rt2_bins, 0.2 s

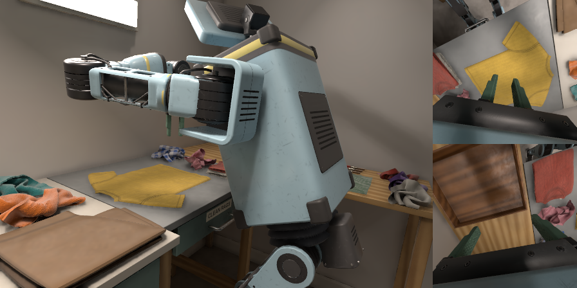R 345 -511 1092, 0 -1 -100, 0 100 -1, 110. L 343 63 1035, 0 -1 -100, 55 84 -1, 30. Base. Camera -320 769 1192, 55 -81 -19, -82 -58 7

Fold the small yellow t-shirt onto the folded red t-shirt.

0 128 128 128 128 128 128 0 114 142 105 128 128 101 184 128 128 128
